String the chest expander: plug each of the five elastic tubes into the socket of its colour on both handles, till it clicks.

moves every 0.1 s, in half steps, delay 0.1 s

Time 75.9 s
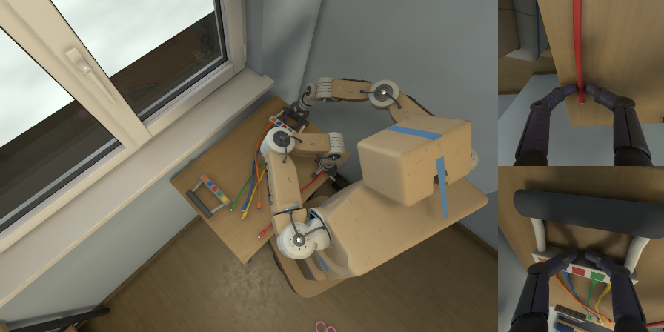C567 R541760414463593494573525437012t500485646i500514647e612675387 L579761355517597517431499573013t500515646i500485646e518674339

Lt500495500i500504500
Lt500499500i500501500
Lt500484492i500524488
Lt500469480i500544468
Lt500459468i500553449
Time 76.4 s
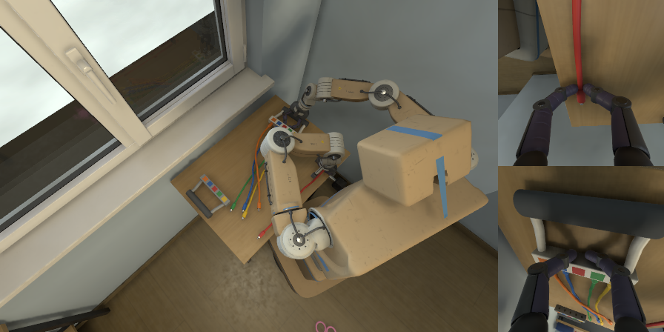C567 R541760414463593494573525437012t500485646i500514647e612675387 L579761355517597517431499573006t500511645i500488646e518674339

L500496496t500461469
L500482498t500463472i500551454
L498466500t500467478i500547463
L489452505t500472483i500541471
L472446515t500477487i500535478
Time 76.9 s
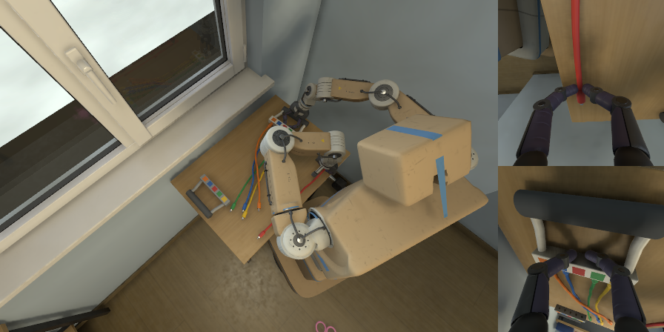C567 R541760414463593494573525437012t500485646i500514647e612675387 L578757355517597517432499573005t500510645i500488646e517672339

L446462534500498500500t500481490i500530484
L421484551500496500500
L406496561500494500500
L406496559
L406496559500496500500e445498478
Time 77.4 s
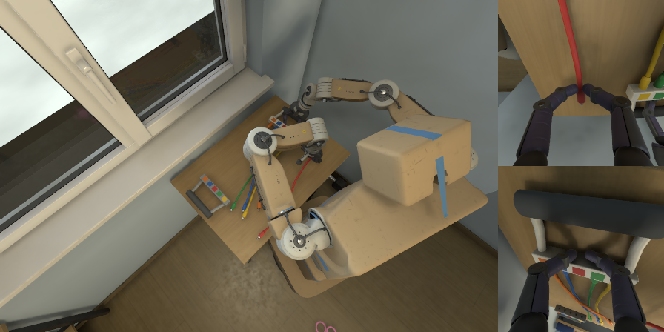C567 R541760415463593494573525437012t500485646i500514647e612675387 L563751366517597517430500571005t500510645i500489646e504667335

L404498561500494500500e459494481
L405498563
L405496563502496500500
L406498561502496502500
L414502556500496502500t500478488i500532481
